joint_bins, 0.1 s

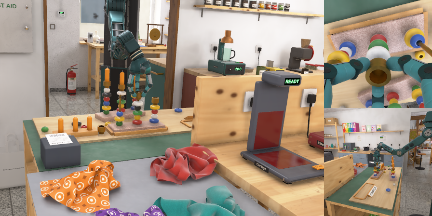R joints -18 46 68 34 -91 128, 593 229 183, 0 0 -100, -21 -98 0, 28, tips 0 -21 152, 19 11 152, -20 12 152. Torso joints 775. Base. Camera 2102 446 525, -96 -7 -26, -9 99 6

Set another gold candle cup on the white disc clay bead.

128 127 127 128 129 127 22 128 128 128 128 128 128 128 128 128 128 128 128 128
